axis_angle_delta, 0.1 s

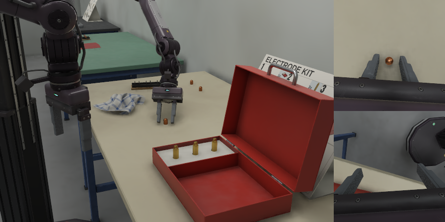R 336 -336 993, 0 0 -100, -87 50 0, 110. L 407 184 836, 7 -58 -81, -99 -11 0, 40. Base. Camera 747 -990 1333, -26 90 -35, 96 27 -1

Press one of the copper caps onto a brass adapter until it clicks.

right position: 0.0 0.0 0.0
left position: 0.0 0.0 0.0; rotation: -0.97 0.18 0.17 0.1; gripper: 0.0
base: 0.0 0.0 0.0
